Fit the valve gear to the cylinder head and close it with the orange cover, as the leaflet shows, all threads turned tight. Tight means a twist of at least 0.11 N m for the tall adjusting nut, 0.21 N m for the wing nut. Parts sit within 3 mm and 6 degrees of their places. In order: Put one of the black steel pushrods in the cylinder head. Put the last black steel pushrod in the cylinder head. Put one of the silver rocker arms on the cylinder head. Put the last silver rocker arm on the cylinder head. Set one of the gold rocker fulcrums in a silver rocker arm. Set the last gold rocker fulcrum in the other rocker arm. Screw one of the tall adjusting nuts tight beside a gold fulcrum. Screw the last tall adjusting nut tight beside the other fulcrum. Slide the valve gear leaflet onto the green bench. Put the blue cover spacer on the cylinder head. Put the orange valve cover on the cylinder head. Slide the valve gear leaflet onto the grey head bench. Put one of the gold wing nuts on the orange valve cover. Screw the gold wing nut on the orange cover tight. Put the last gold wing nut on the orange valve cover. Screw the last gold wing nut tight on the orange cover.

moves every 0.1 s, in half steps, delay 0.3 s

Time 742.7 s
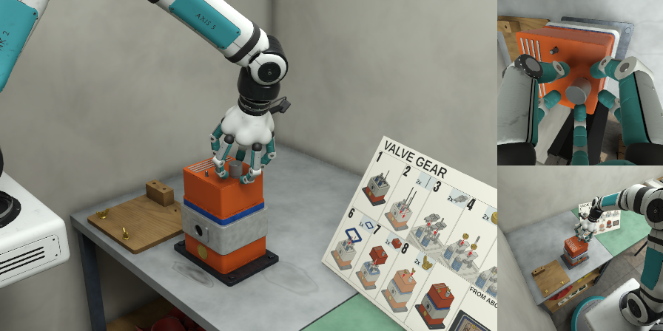C525 R496634530478594527483523404052t500466647i531490646m519527646r480528647l466489646e434517477

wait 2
R500490496
R501480495
R501470495
R502458496500498496500
R506434499504486479500
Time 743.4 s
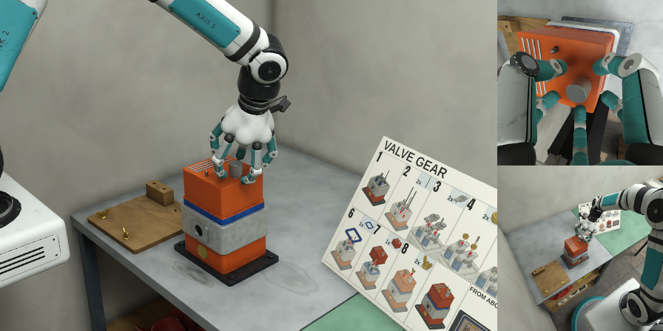C525 R496633529478594527483523404060t500462646i536488646m522531646r478531647l464488646e434517477

R512418500507474458500
R521432499508470439500
R532458499508468428500
R543476502503466424500
R552484501498466422500
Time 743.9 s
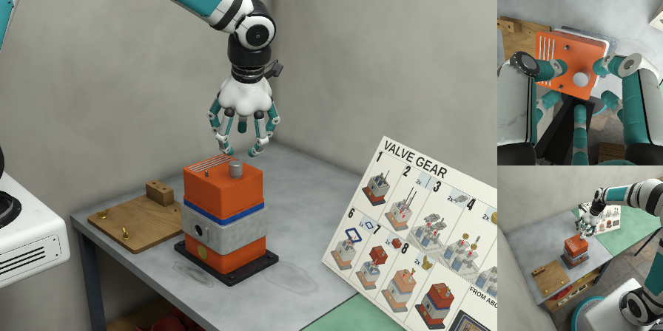C525 R499617529496596528501528404060t500462646i536488646m522531646r478531647l464488646e423511472

R562488502491464426500
R576492503480460432500
R597496507465452446500
R615498508452446459500
R623500507450446463500
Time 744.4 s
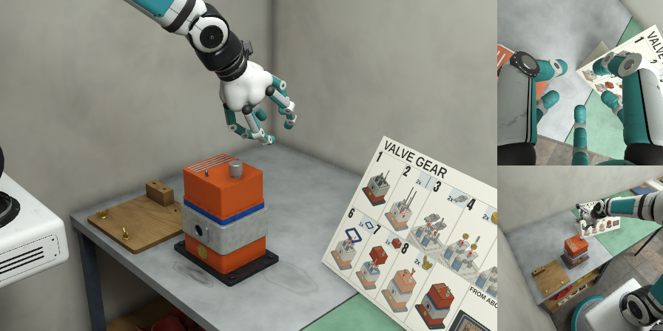C525 R515611530549580534549508413060t500462646i536488646m522531646r478531647l464488646e408507466

R622502506452446463500
R609500502456450473500
R594500502460454480500
R583498502463458489500
R571498502464462506500
